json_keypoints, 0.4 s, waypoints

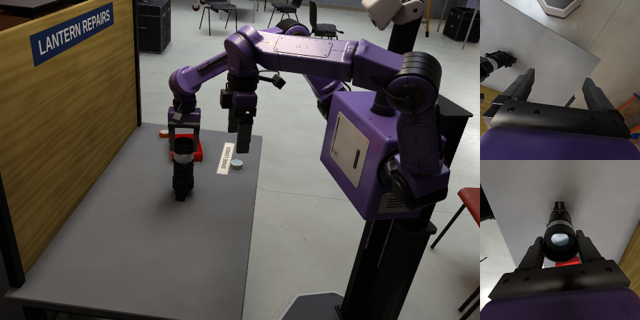R 572 -196 173, 0 1 -100, 99 -13 0, 61. L 473 100 351, 0 -1 -100, 0 100 -1, 94. Base. Camera 677 949 782, -21 -85 -49, -98 20 8
{"right": {"points": [571.7, -196.9, 293.2, 531.7, -190.9, 173.1, 612.5, -201.4, 173.3]}, "left": {"points": [473.7, 100.3, 471.3, 473.3, 156.6, 351.0, 473.3, 42.6, 351.7]}, "base": [0.0, 0.0, 0.000]}

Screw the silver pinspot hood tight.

{"right": {"points": [572.5, -197.1, 293.1, 539.3, -184.7, 173.0, 606.8, -208.4, 173.2]}, "left": {"points": [473.8, 100.0, 471.3, 473.4, 156.2, 351.0, 473.4, 42.2, 351.7]}}
